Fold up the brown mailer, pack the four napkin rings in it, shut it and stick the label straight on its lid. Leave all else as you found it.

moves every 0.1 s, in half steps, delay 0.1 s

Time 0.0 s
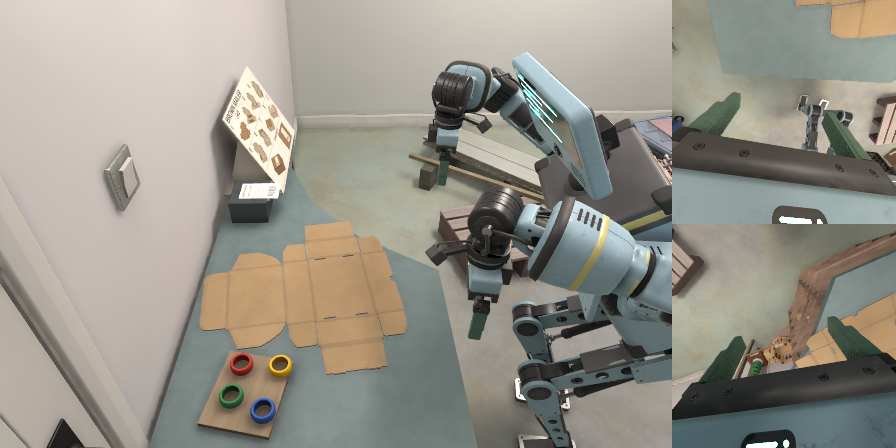C538 R565663505500600500481501402110e609634563 L560664392499600500518500598110e628625358

hold
R500494500e492508499 L500494500
R502480500e482516499 L502480500e498490494
R504466498e478510494 L502464500e499478492
R502454498e485496489 L502454498500500502500e498466496
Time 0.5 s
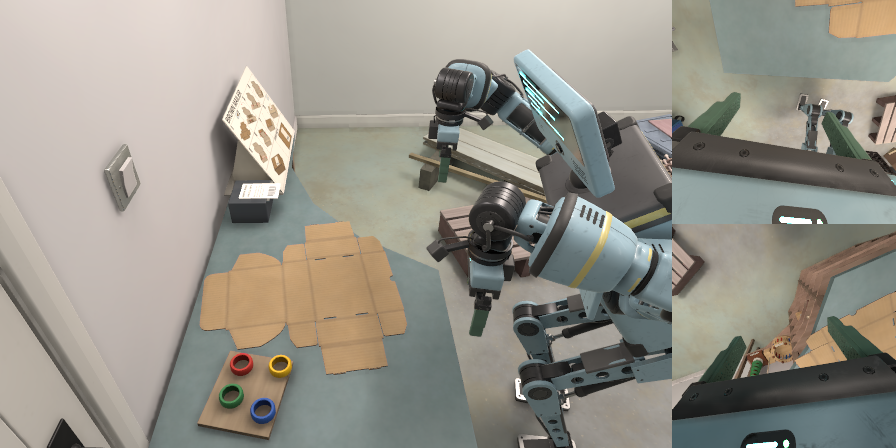C538 R566658505500600500481500402110e606635563 L560659392499600500518500598110e627622358

R500448500e495476488 L502450500e500462500
R500454502e505464490 L500454500e498462502
R500462500e506462494 L498460500e498464502
R498466500e506464496 L500464500e498464500
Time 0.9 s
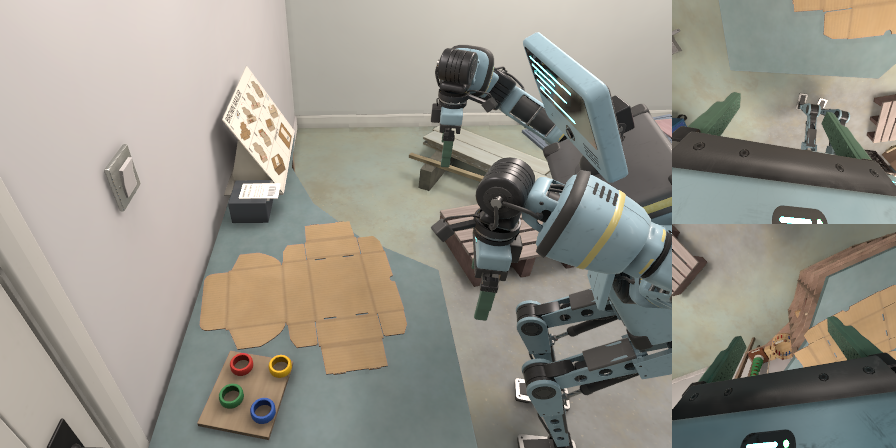C538 R566648505500600500481500402110e606629560 L561649392498600500518500598110e627614358

R498462500e506462496 L500464500e498464500
R498462500e506460496 L498464500e498464502
R498470500e504466498 L498470500e496466500
R498486500e502478502 L498484500500500498500e494478498
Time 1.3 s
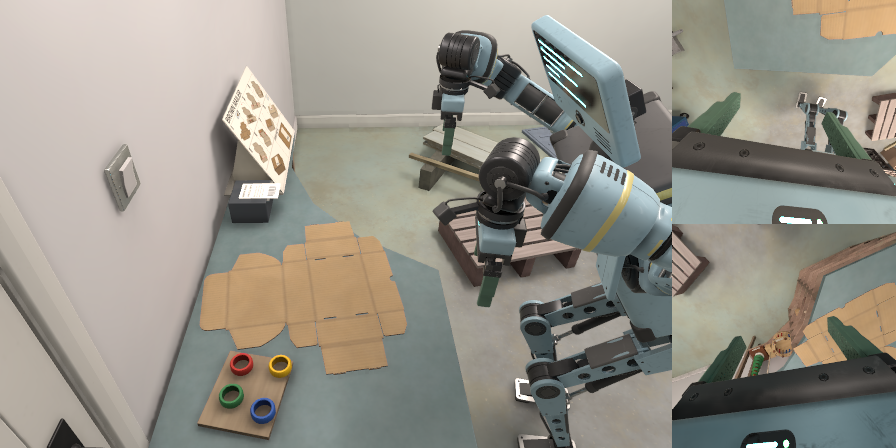C538 R566641505500600500481501402110e607622559 L560642392498600500518500598110e627608358

L498498500
hold
hold
hold
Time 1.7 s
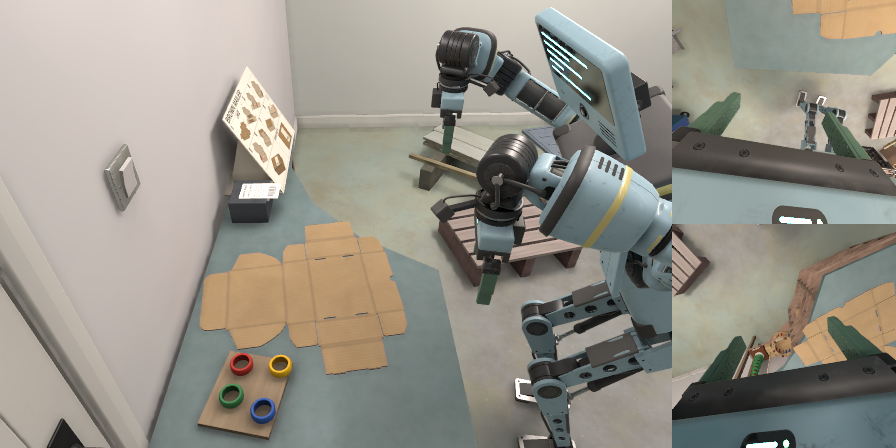C538 R565640505500600500481501402110e607620560 L560641392499600500518500598110e626605357

hold
hold
L498500498500502502500
L496500496502502504500
L492500493504504506500
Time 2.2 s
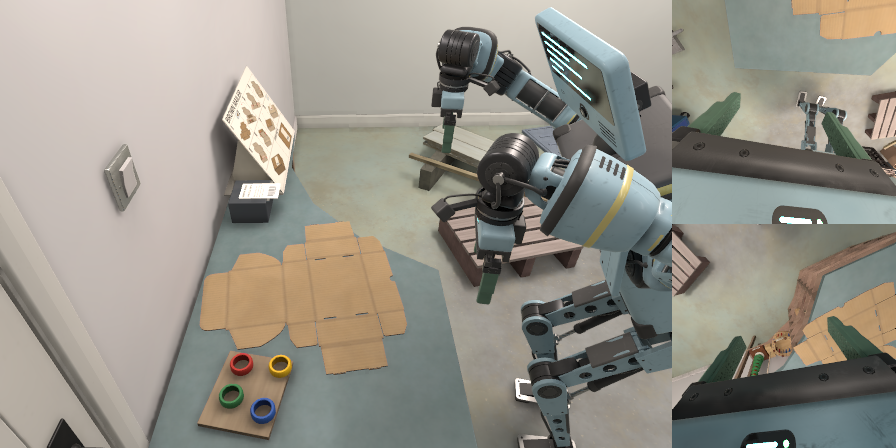C538 R565640505500600500481500402110e607620560 L560641391498600500519500598110e627606357

L489502491503508508500
L487504487503510510500e509508489
L485504485505512512500e513510485
L483504483505514514500e514516481
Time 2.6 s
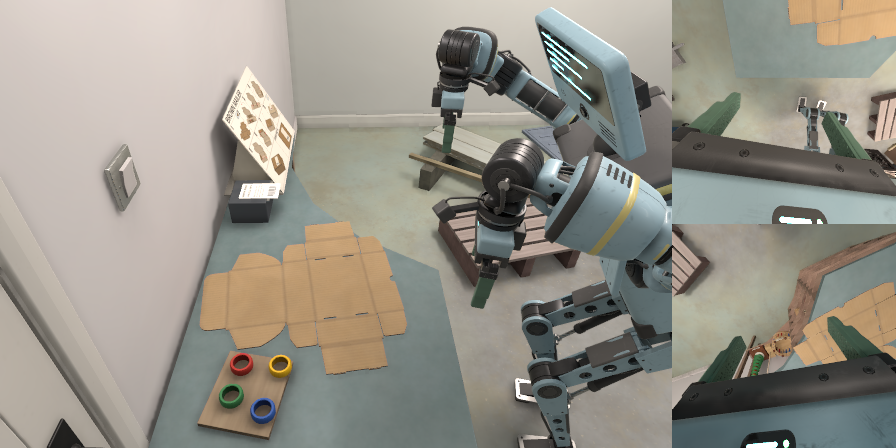C538 R565640505500600500481500402110e607619560 L558642389493600503524499597110e628608355

L479504480505516518500e512522479
L476506478506516521500e514524477
L472504476506518523500e514528475
L470504476504522526500e514532473
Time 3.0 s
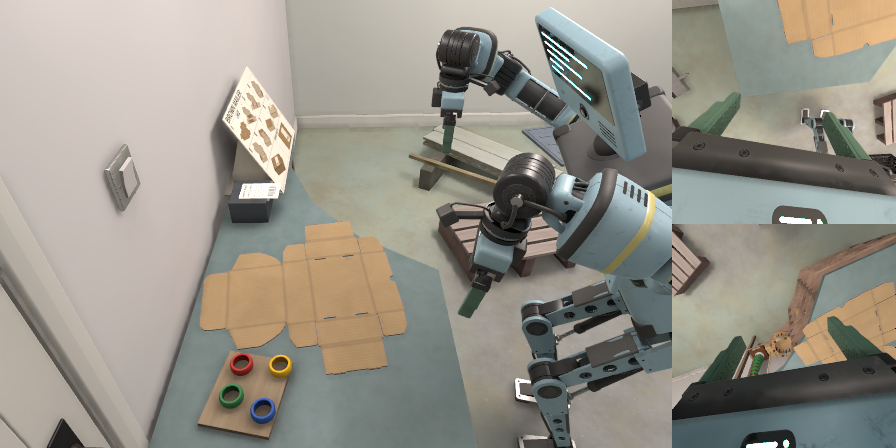C538 R565640505500600500481500402110e607619560 L552643384479597509537499593110e631614349

L468506475502524528500e512536473
L466504477501526532500e514542471
L464504477499528534500e514546471
L462500479497528536500e512548473
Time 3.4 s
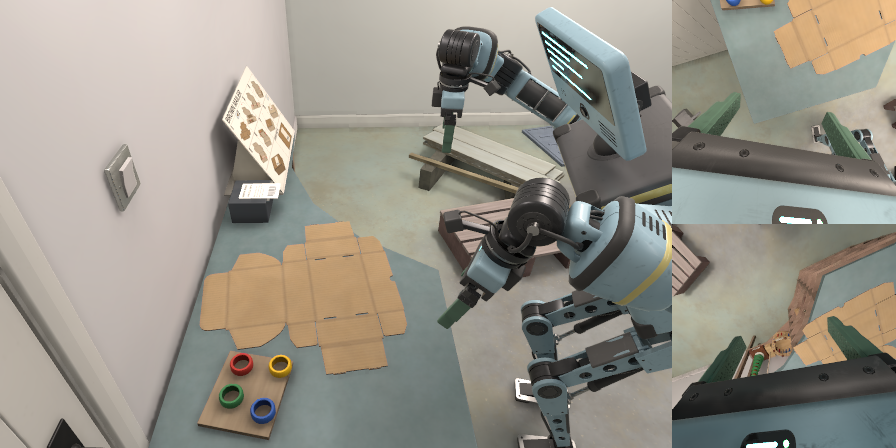C538 R565640505500600500481500402110e607619560 L546644380462591516551506586110e634620344

L457500483495530540500e508552475
L457498485493530544500e508560475
L455494488490530545500e506566476
L454490494488532549500e497564482
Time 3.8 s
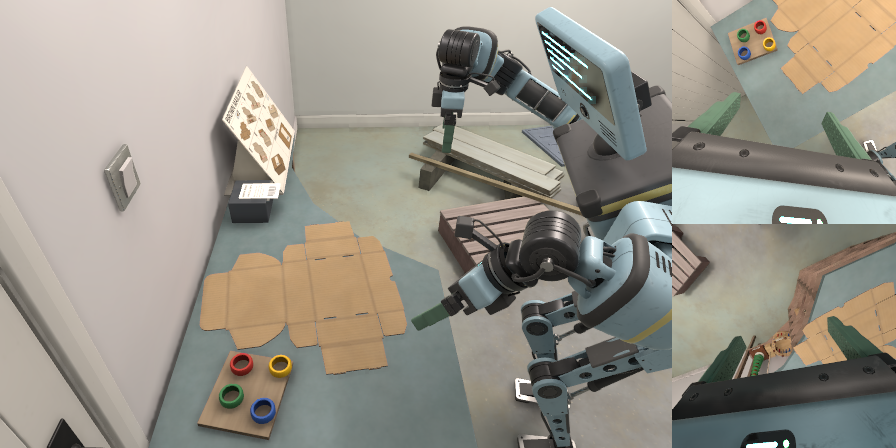C538 R565640505500600500481500402110e607620560 L536643375439575524565530570110e636635337

L454488500484532551500e497568484
L455482508482530555500e493570487
L457476515479530559500e485574493
L458466523475528564500e476578496
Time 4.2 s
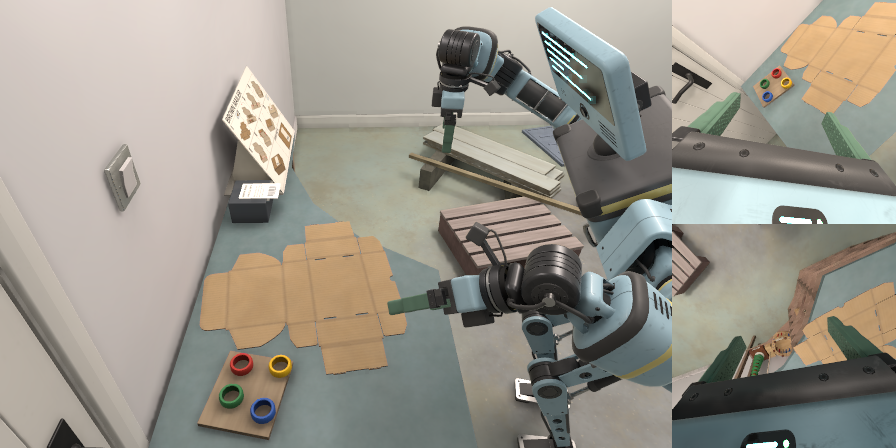C538 R565640505500600500481500402110e607619560 L526640376420550533560564548110e634650335

L457458531472524570500e470580504
L461446539470520576500e463576511
L466432545468514580500e459572517
L474426548469506582500e458564521
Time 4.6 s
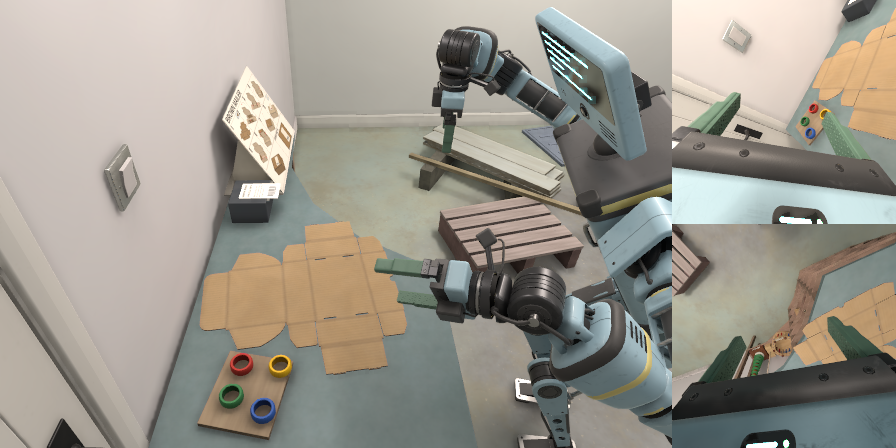C538 R565640505500600501481501402110e607620560 L517630383410512541522595522110e626666337

L486420547474500580500e460552523
L497424544476496578500e458542527
L505428543476494576500e460536527
L511438543476492570500e460530527
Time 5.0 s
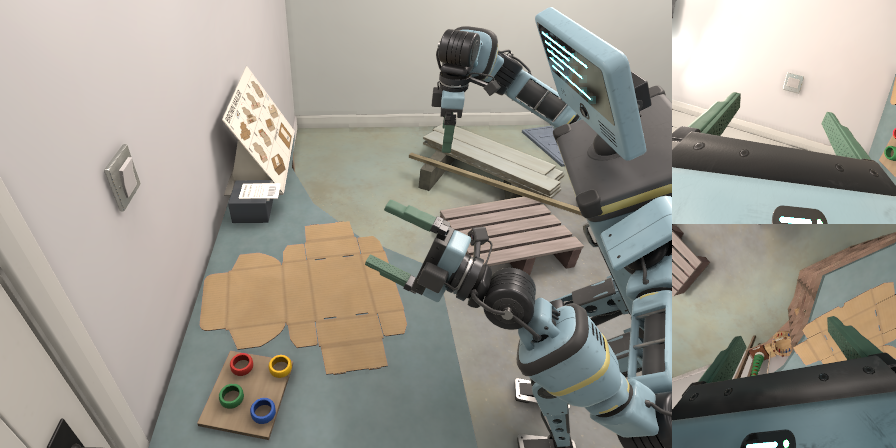C538 R566640505500600500481501402110e607619560 L515615392414472543470595503110e619674341

L515450543479492565500
L516464547477494560500
L514478551475492556500e464516529
L512490557474492552500e459518535
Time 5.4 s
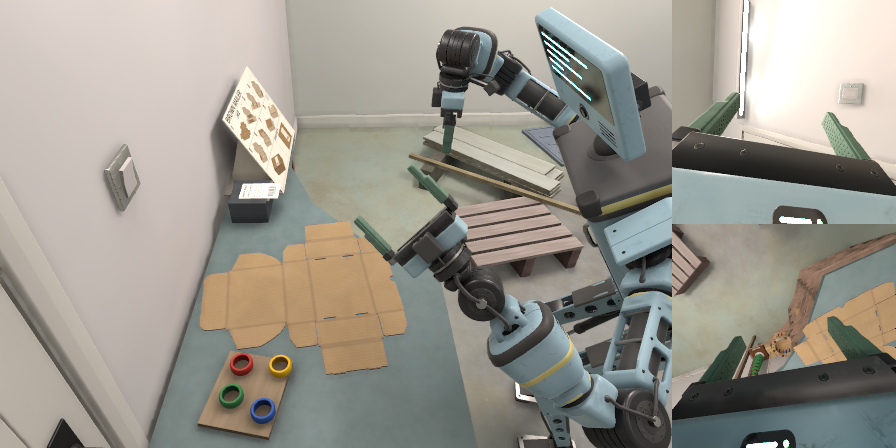C538 R565640505500600500481501402110e607620560 L518604402434441547428568485110e611679347

L509502567470492550500e457516537
L506510577468492548500e457510539
L503518585466494547500e454506543
L501524590464494545500e454504545
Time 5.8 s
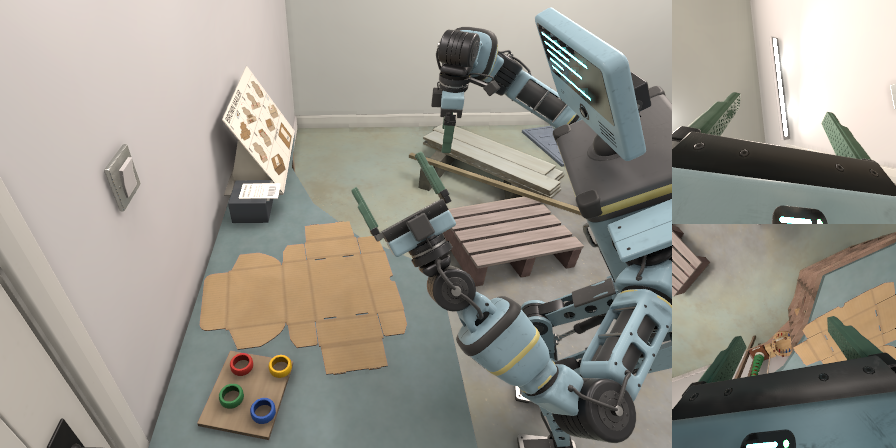C538 R565640505500600501481501402110e607619560 L519603417456431558410531468110e602682355

L500534598462494543500e456502547
L502540604460494543500e458498547
L501548608458496543500e458494549
L501556612456498543500e460490549
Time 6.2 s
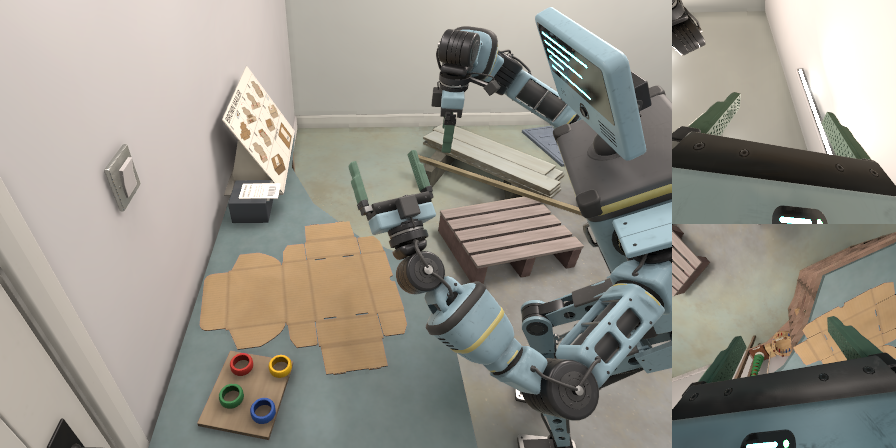C538 R565640505500600501481501402110e607620560 L520611441478441577409484461110e590683368

L503560613455500541500e462486551
L503566609453500538500e466484549
L504572603453502538500e468480548
L504576597451504538500e470480550
